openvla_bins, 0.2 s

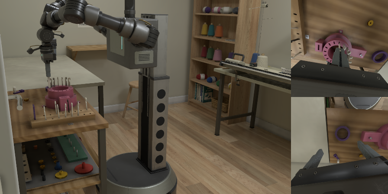R -609 -256 1903, -2 96 29, 66 23 -71, 110. L -525 -122 1605, -1 96 29, -44 -27 86, 3. Base. Camera 531, 2 -96 -29

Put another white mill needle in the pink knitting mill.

128 128 128 128 128 128 255 128 134 130 128 128 128 0 128 128 128
